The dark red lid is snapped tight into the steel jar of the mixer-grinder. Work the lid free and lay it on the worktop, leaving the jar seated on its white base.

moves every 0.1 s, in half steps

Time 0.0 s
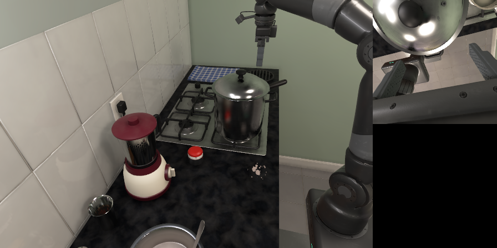C536 R569596473500600500530500595110e618559389

hold
R492500493500500502500
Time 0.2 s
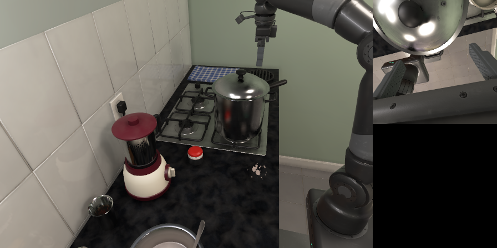C536 R569596473500600500530500595110e618559389

R482500485501498504496
R467500472502498508500
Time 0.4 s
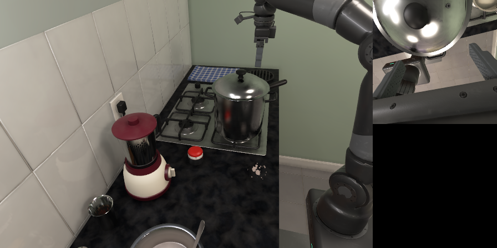C536 R566596472498600501530500595106e618559388

R453500463502498508493
R436500451502498510500
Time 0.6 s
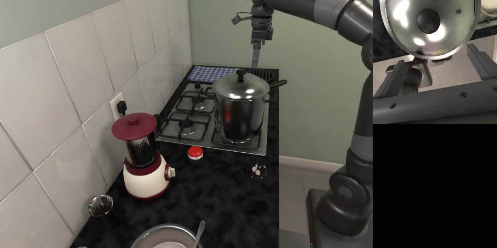C536 R563596469496600501530500596103e619559386

R421500440502496510497
R415498433503496512500
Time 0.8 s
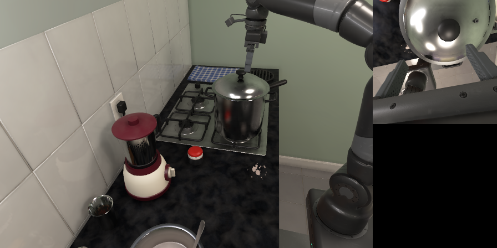C536 R553596461492600502528500596100e619559384

R411500430503496512497
R411500430503498514500
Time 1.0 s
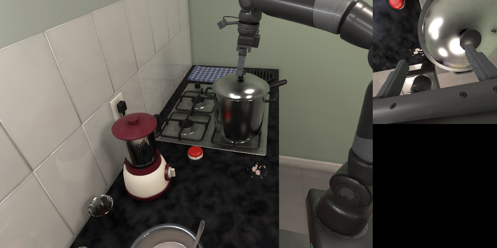C536 R544596454488599503527500596097e620558382

R409502430503496516496
R409502432503496516500
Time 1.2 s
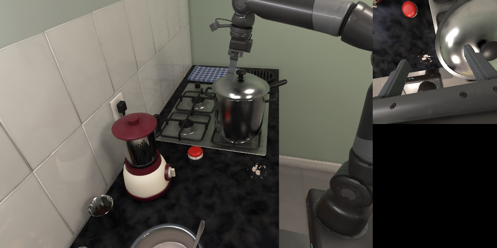C536 R535596447482598504526500597093e620558381

R409502432503496514497
R407500430501496514500
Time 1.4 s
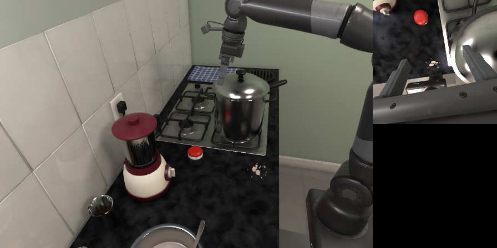C536 R525596440478597505524500597090e619558380

R407502432501496516497
R408502434503496516500
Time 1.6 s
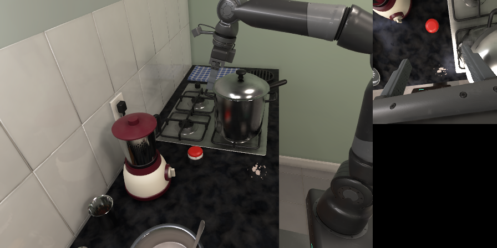C536 R516597433473596506523501597087e617559380

R408502434503496516496
R408502434503496514500
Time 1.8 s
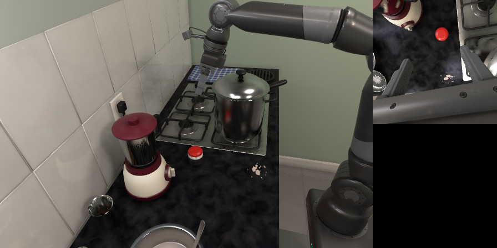C536 R506597427468594506522501598083e616559381

R406504437503496514500
R404504437503496514500
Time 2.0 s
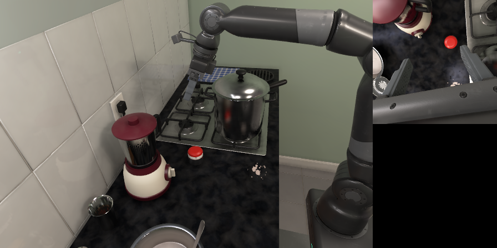C536 R499597422465593507521500598083e612559382

R405506439503496514495
R405506441503496514500
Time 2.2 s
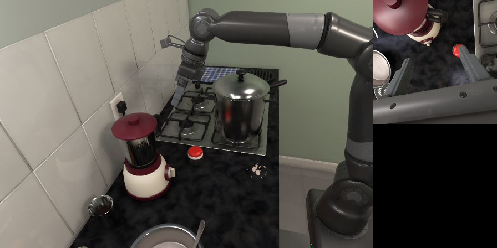C536 R487598414459591508519500598078e608560384

R406506445503498512500
R410508454503498512500
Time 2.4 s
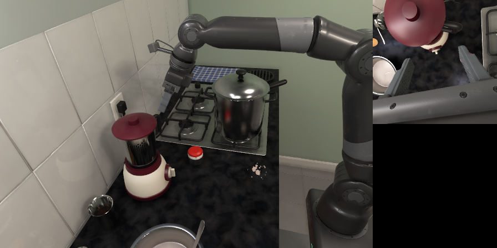C536 R477599409456589508519500598078e602561385

R416510461502498510497
R428510473502498508500
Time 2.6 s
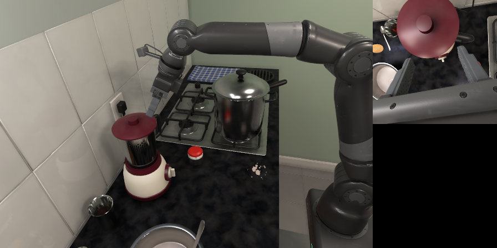C536 R469600405453588509518500598075e596563387

R438510481501498506500
R455508490
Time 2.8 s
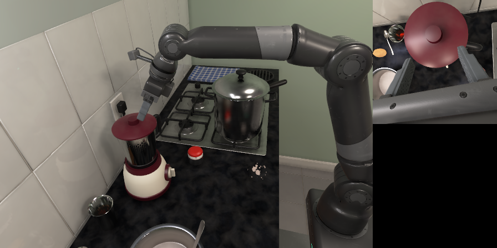C536 R463601403452587509517500599075e591565388

R467508497
R480506500498500502500
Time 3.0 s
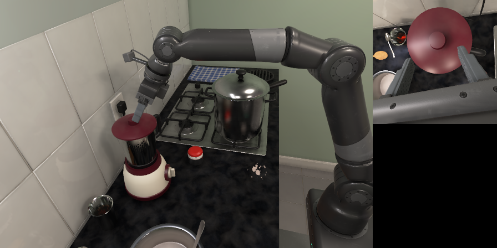C536 R461601403451587509517500599075e588566389

hold
hold
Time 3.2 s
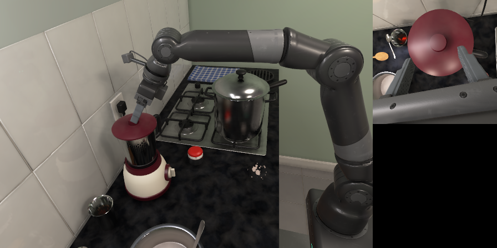C536 R460602403451587508517500599075e587566389

hold
hold
R491504504500500500495
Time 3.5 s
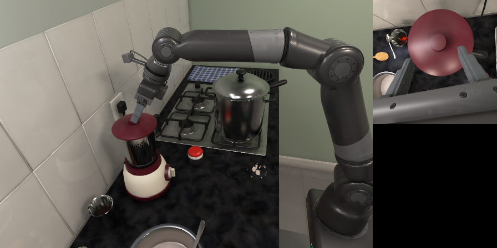C536 R460602403451587508517500599075e587566389

R479510509500500500487
R470520513
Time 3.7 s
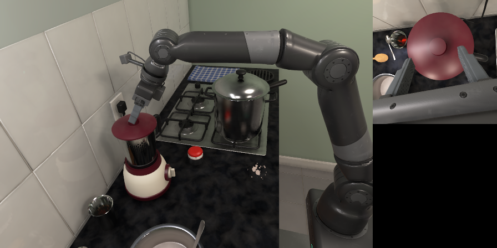C536 R457603404451587508517500599071e585567390

R470528513500500500481
R478532511
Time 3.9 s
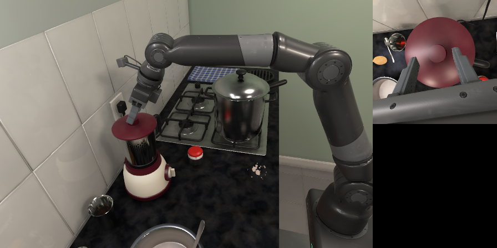C536 R454606406451587508517500599056e582569391

R485532507500500500495
R495524503
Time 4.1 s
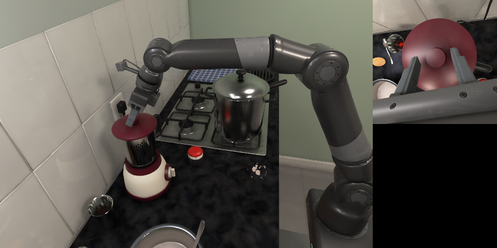C536 R453610406451587508517501599053e581569391

R496518501
R500508500
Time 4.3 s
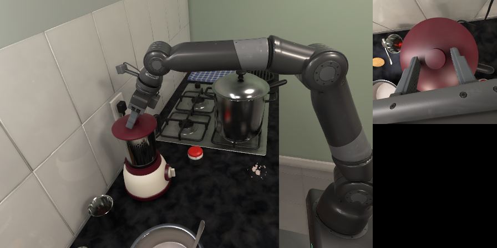C536 R453611406451587508517500599053e581570391

hold
hold
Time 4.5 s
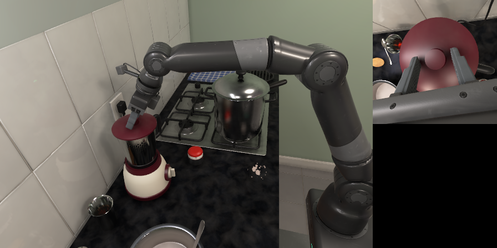C536 R453611406451587508517500599053e581570391

R500504500e502500508
R500506500
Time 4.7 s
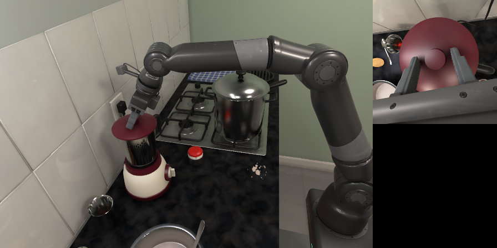C536 R453611406451587508517500599053e581570392

hold
hold
R500502500500500500490
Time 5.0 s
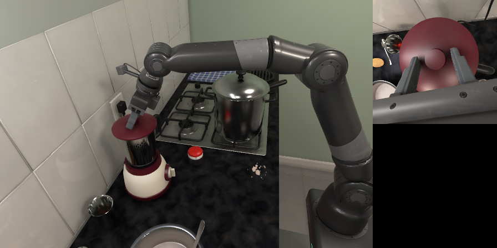C536 R453611406450586508517500599053e581570392

R500496500500500500460
R500496500500500500460
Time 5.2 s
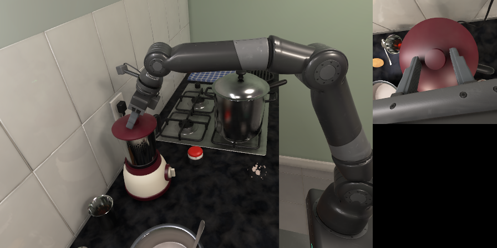C536 R453611406450586509517500599046e581570392

R500496500500500500460
R500500500500500500460
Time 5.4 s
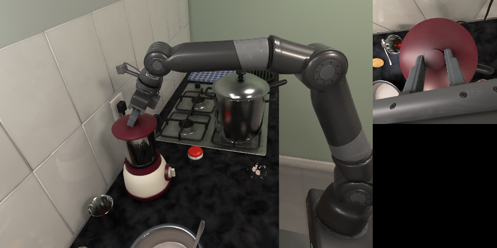C536 R453611407450586509517500599033e581570392

hold
hold
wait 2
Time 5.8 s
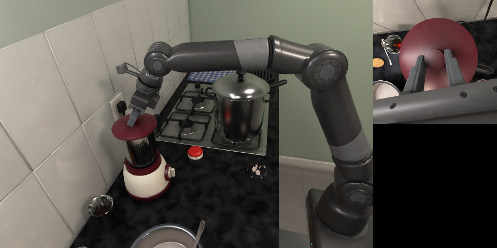C536 R453611407450586509517500599032e581570392

R500496498504500499500
R500494500508500498500
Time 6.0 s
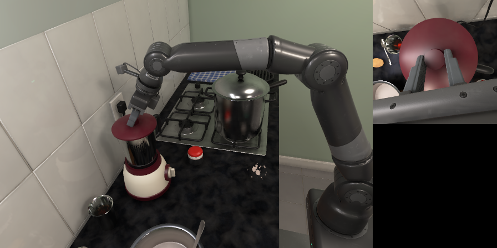C536 R452611406451586509517499599032e581570392

R500492502512500497500
R501492506512500497500
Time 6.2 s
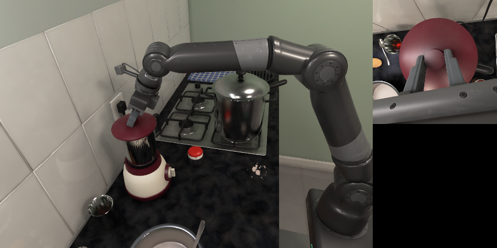C536 R452611406451587511517497599032e581570391

R503490505512500497500
R504490507
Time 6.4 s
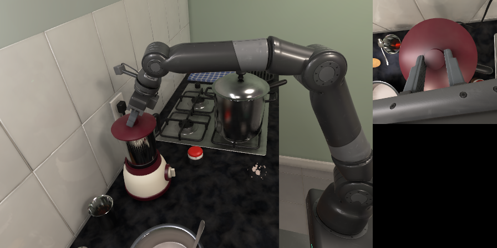C536 R452610406452587512516495599032e580570391

R503488505506500501500
R503490505502500502500
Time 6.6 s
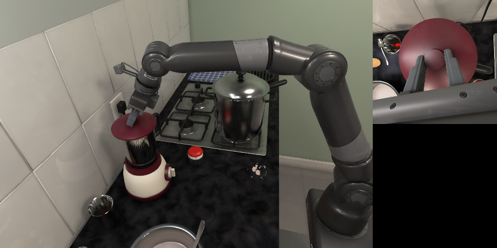C536 R452610406451587512516496599032e580570391

R503492503500500500500
R500494502500500500500
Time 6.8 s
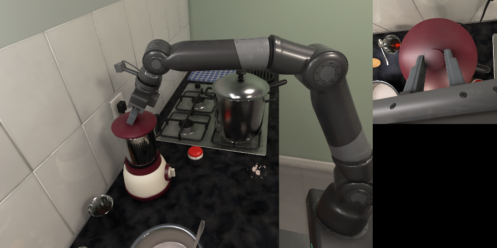C536 R453609407451586512516495599032e581570391

R500498500496500501500
R500496500494500501500
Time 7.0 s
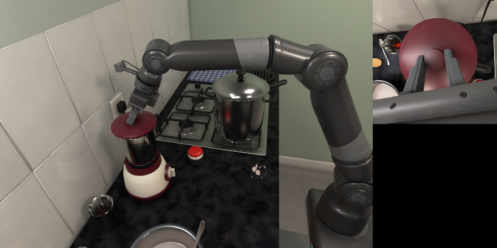C536 R453609407451586511516497599032e581570391

R500498500494500501500
R500498498494500501500
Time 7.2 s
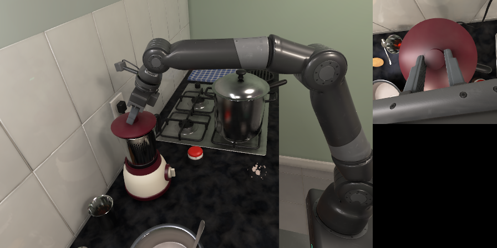C536 R453609406451587509516499599032e581570392

hold
hold
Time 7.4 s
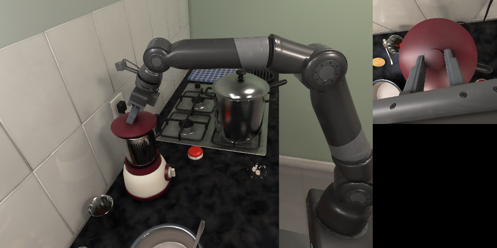C536 R453608406450586508516500599032e581570392

hold
R505488497
R512478491
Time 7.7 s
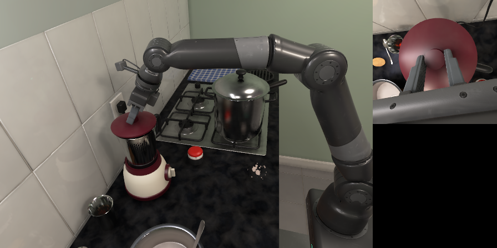C536 R453608406451587508517500599032e581570392

R528472477
R544476466
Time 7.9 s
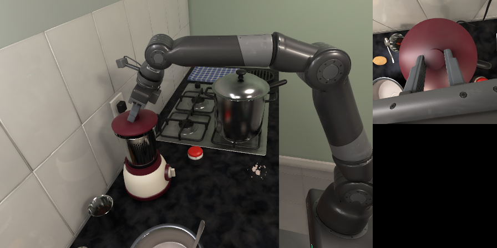C536 R455605404450586508517500599032e583568391

R565482451500498500500
R577490442500496500500
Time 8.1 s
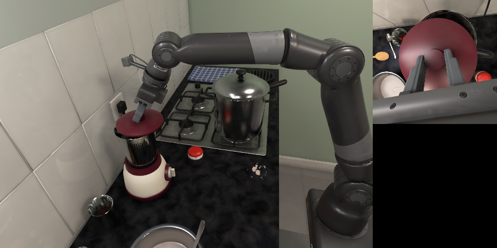C536 R461603400450586508516500599032e590565388

R586498434500494500500
R587508432500494498500
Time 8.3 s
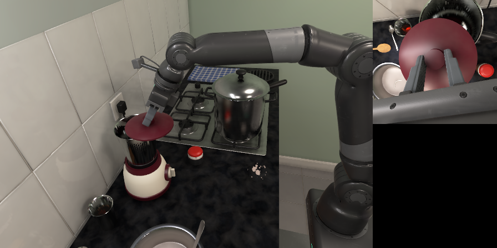C536 R470603393450586507514500599032e599562384

R586520434500494498500
R584534436500494498500
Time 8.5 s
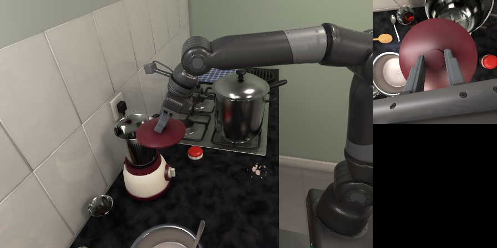C536 R478605386450586506512500599032e608560379

R577550440500494498500
R570566446500492500500
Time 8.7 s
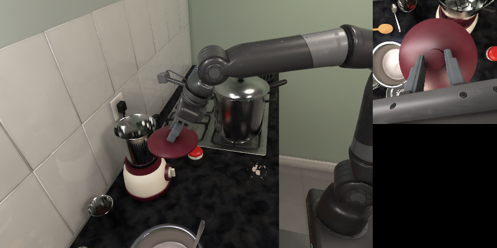C536 R486610380450586505510500600032e616559375

R556582457500492500500
R546594465500492500500
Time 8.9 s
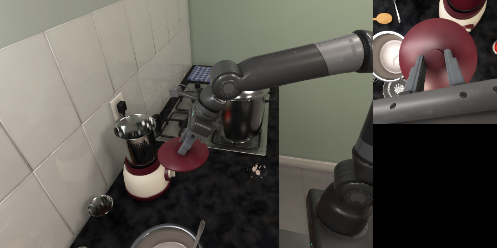C536 R492618375449586504507500600032e622558372

R530604477500494498500
R521606483500494498500
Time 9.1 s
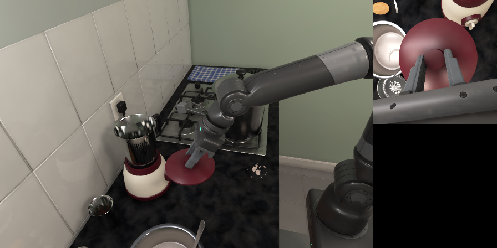C536 R496628372450586503505500600032e624558372

R510610492500494498500
R505610497500492500500
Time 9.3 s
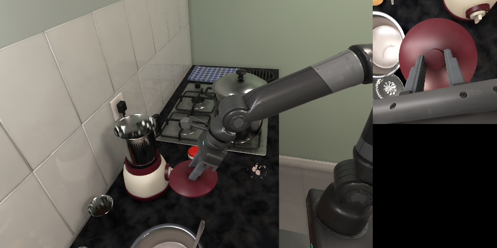C536 R497637372450587502503500600032e622558372

R502610500
R502608500500494500500
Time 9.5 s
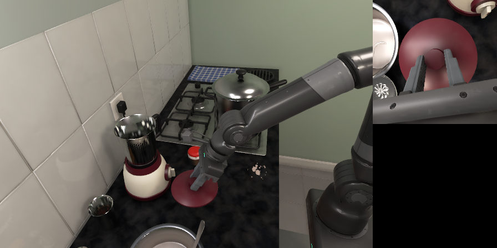C536 R497651371450587500500500600032e618558374

R502600498
R500590500500496500500
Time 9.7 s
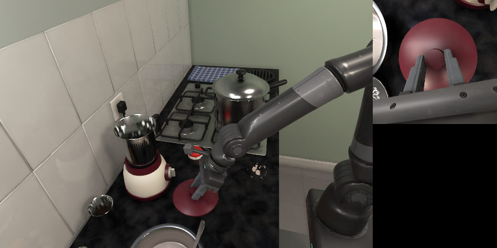C536 R497661371450587499498500600032e613559376

R500576500
R500566502500498500500
